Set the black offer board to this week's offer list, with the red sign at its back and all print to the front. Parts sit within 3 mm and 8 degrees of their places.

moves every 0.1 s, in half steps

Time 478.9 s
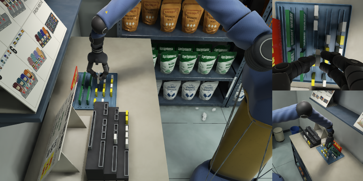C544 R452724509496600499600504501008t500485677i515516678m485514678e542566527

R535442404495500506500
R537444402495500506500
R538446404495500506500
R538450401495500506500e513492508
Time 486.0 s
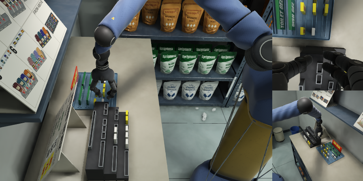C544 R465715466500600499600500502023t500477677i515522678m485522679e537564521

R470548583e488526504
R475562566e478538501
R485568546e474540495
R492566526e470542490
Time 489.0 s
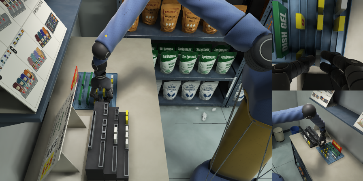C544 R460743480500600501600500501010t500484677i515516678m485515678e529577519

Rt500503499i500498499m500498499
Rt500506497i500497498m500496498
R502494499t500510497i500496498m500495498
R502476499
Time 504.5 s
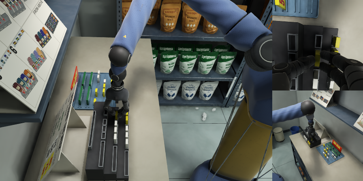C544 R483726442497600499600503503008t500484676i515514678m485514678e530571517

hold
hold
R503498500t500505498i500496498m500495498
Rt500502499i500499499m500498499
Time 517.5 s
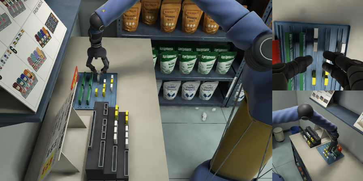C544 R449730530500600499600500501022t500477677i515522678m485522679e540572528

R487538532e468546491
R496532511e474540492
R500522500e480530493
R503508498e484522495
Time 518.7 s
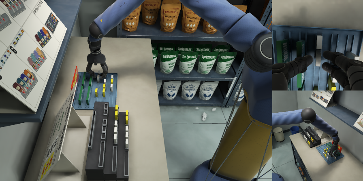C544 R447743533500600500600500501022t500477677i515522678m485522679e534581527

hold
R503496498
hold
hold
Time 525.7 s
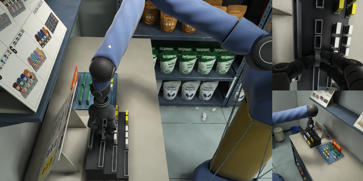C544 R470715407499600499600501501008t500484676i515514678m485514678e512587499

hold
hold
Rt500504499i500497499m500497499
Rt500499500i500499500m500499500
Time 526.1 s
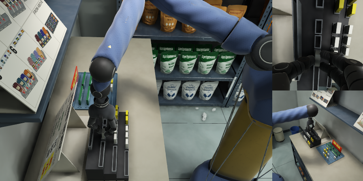C544 R470715406499600499600501501008t500484677i515514678m485514678e512587499

Rt500499500i500502500m500502500
Rt500498500i500503500m500503500
Rt500497500i500504500m500504500
Rt500494500i500506500m500506500
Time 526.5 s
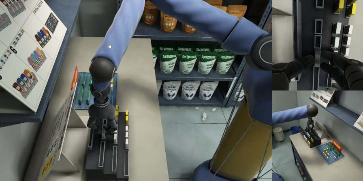C544 R470715406499600499600501501015t500480677i515518678m485518679e512587499

Rt500496500
hold
hold
hold
R503486500
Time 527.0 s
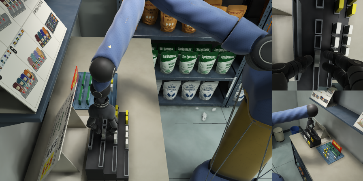C544 R470715406499600499600501501022t500477677i515522678m485522679e512587499

R503470500
R502462513
R503466530
R502482556
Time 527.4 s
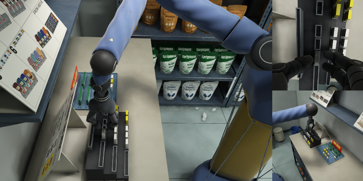C544 R470709410499600499600501501022t500477677i515522678m485522679e515583502

R503498583
R503510603e543462547
R501514612e546466548
R501514614e545468543
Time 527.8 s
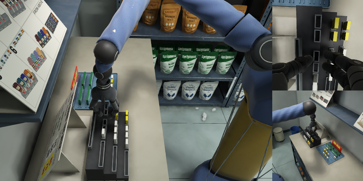C544 R470712431499600499600501501022t500477677i515522678m485522679e524574511

R501512614e543470540
R501512614e543474540
R501514612e538476531
R501514614e537480530
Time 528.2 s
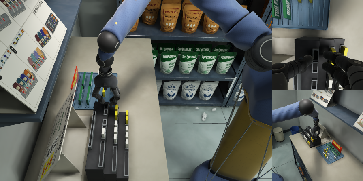C544 R470716455499600499600501501022t500477677i515522678m485522679e535567520

R501514614503500500500e532486529
R501514612e528494527
R501514612
R500514613
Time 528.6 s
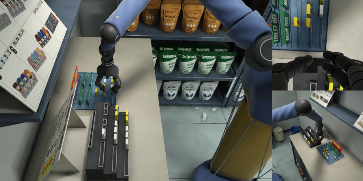C544 R470719480499600500600501501022t500477677i515522678m485522679e543564526

R500514610
R501514612e517506520
R501514612502498499500e514508519
R500514613e512510516
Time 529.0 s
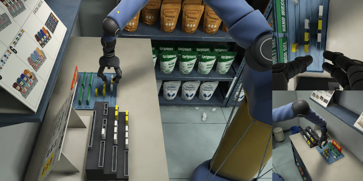C544 R470723504500600500600500502022t500477677i515522678m485522679e549562531

R500514613e509512516
R502516606
R501518604
R500526590
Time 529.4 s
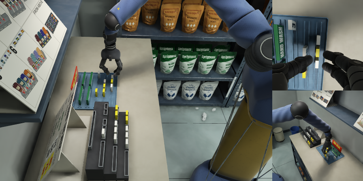C544 R470727527500600500600500502022t500477677i515522678m485522679e552564535

R499534566
R500540537
R502536516e481538504
R501522502
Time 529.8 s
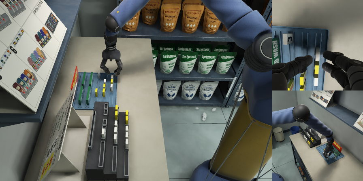C544 R470736534500600500600500502022t500477677i515522678m485522679e551569536

R502508496
hold
hold
hold
hold
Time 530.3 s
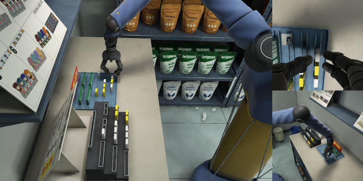C544 R470736534500600500600500502022t500477677i515522678m485522679e550570537

hold
R501498494
hold
hold
hold
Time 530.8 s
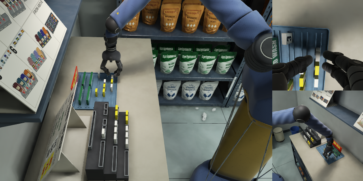C544 R470737534500600500600500502022t500477677i515522678m485522679e550570537

R500512497
R500528497
R500530497
R502520499
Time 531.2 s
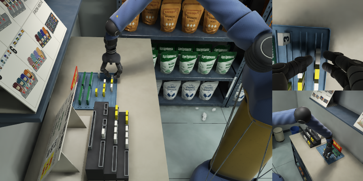C544 R470741534500600500600500502022t500477677i515522678m485522679e548573536

R502508496501502502500
hold
R503496498
hold
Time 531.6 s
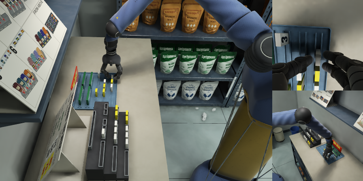C544 R470743534499600501600501501022t500477677i515522678m485522679e548574537

hold
hold
Rt500506500i500494500m500494500
hold
Rt500506500i500494500m500494500
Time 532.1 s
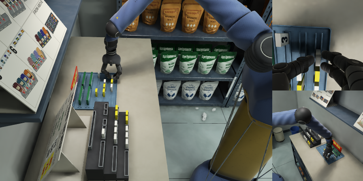C544 R470743534499600501600501501012t500482677i515517678m485517679e548574537

Rt500506500i500494500m500493500
Rt500506500i500494500m500494500
Rt500502499i500498499m500497499
Rt500505497i500496497m500496497
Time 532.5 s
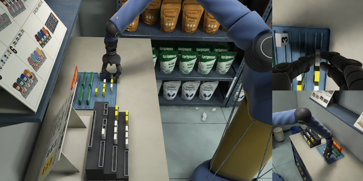C544 R470743534499600501600501501009t500484678i515515679m485515679e548574537

Rt500508496i500494497m500494497
R500486497t500509496m500493497
R500464497
R502440489t500508497e514476499
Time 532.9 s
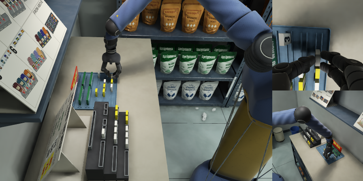C544 R469738534499600501600501501008t500485676i515515678m485515678e549572536

R505418474500500503500
R505414451498500504500
R504416432496500505500
R503430415496500505500
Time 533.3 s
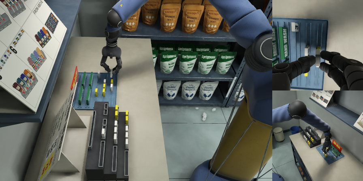C544 R470721523495600499600505501008t500485676i515515678m485515678e556561536

R503442405496500505500e505482494
R504450399496500505500e501490494
R503456395496500505500e496494495
R505460394496500505500
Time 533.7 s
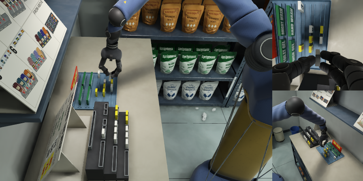C544 R470712502491600498600509501008t500485676i515515678m485515678e559556535

R505464394495500506500
R505468391495500506500
R505472391495500506500
R505476391496500508500e474514489
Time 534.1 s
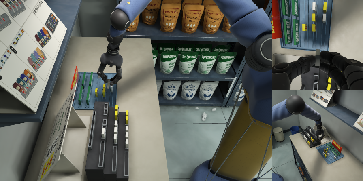C544 R471705479486599495599514500008t500485676i515515678m485515678e558554533

R504478389496500508500e470520487
R506482388495500506500
R506486388495500506500
R506488388496500508500
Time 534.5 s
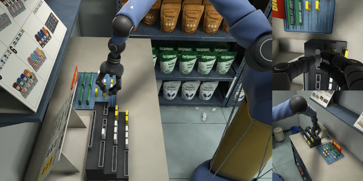C544 R471702456481598493598519500008t500485676i515515678m485515678e552557530

R506492385496500508500
R506494388496500505500e440534467
R506498388496500505500
R504500392496500505500
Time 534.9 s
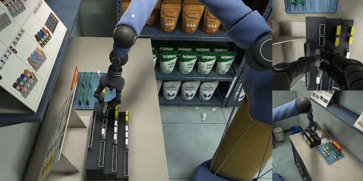C544 R471702433477597491597523499008t500485676i515515678m485515678e541562523

R505506401498500504500
R506514415498500504500
R506526438
R504530462
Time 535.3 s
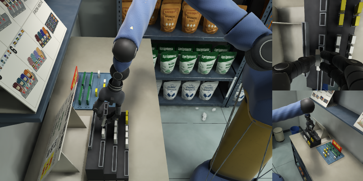C544 R471706417475596490597525499008t500485676i515515678m485515678e529568514

R504530485
R503522498
R504508502
hold
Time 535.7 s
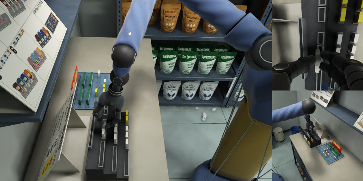C544 R471710416475596490597525499008t500485676i515515678m485515678e526571512

hold
hold
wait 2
R505498504
hold
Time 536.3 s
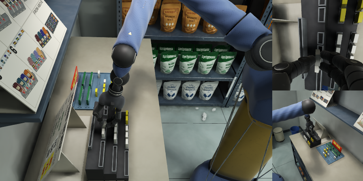C544 R471710416475596490597525499008t500485676i515515678m485515678e527571512

hold
hold
R502504503500502497500
R502510503499504496500
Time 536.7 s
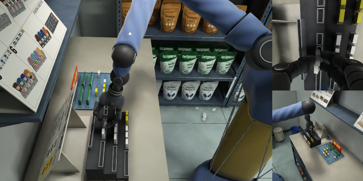C544 R472711416476596490597524498008t500485676i515515678m485515678e526571512

R504510505
R505502506500502500500
R508498507
R508496507500500497500
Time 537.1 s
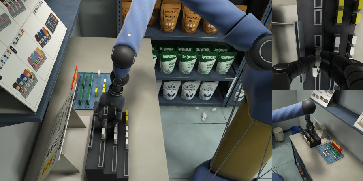C544 R472713418476597490597523496008t500485676i515515678m485515678e526571512

R501498502502500489500
R493502498506498481500
R488506494510498477500
R487506492512498476500
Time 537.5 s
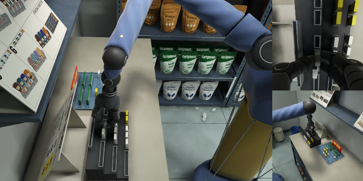C544 R471714417490599494599510498008t500485676i515515678m485515678e523574508

R490506493512500479500e461538462
R494504495510500483500
R498500497
hold
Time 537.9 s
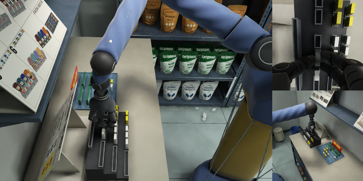C544 R469715416500600499600500499008t500485676i515515678m485515678e517579503

hold
hold
Rt500505498i500495498m500495498
Rt500502499i500498499m500498499
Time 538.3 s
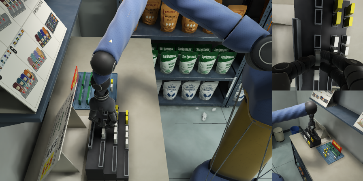C544 R469715416500600499600500499008t500485677i515515678m485515678e517579502

Rt500499500i500501500m500501500
Rt500498500i500502500m500502500
Rt500497500i500504500m500503500
Rt500496500i500505500m500504500
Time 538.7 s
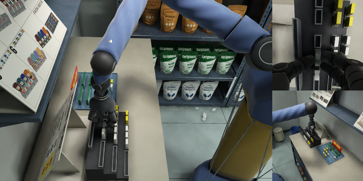C544 R469715416500600499600500499014t500482677i515518678m485518679e517579502

Rt500495500i500505500m500505500
Rt500496500
hold
hold
R503494500
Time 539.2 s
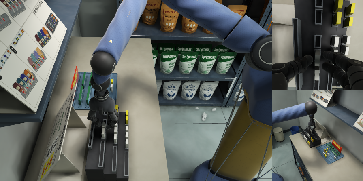C544 R469715416500600499600500499022t500477677i515522678m485522679e517579502

R504480502
R502464506
R500460520
R499468538
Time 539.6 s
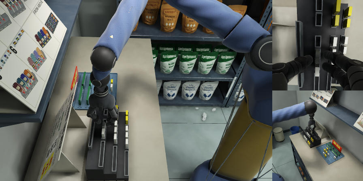C544 R469710418500600499600500499023t500477677i515522678m485522679e519576504

R496480568
R493490590
R491494604e540468537
R492496609e539474536
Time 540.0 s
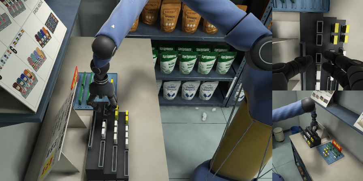C544 R467708435500600499600500499023t500477677i515522678m485522679e527568511

R490498610500498500500e539478536
R490502610e536482531
R491504607e530486527
R492508609e526488525
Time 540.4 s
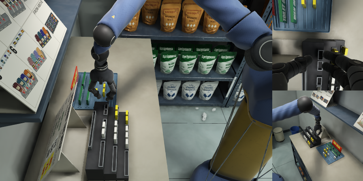C544 R465709458500600499600500500023t500477677i515522678m485522679e537562519

R491512607501500502500e521494522
R491518607e517500520
R491522604501498502500e512506516
R490524603e508510514
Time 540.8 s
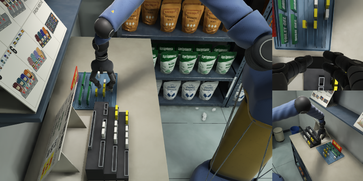C544 R463713480500600499600500500023t500477677i515522678m485522679e543560524

R491528602e504514512
R491530604e498518511
R491532602e496524511
R490534600e492526509
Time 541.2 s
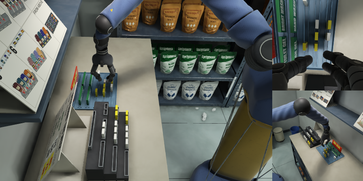C544 R461720502500600499600500501023t500477677i515522678m485522679e545562528

R493540593503498500500e486534508
R494542585
R494546562501500502500
R495546544
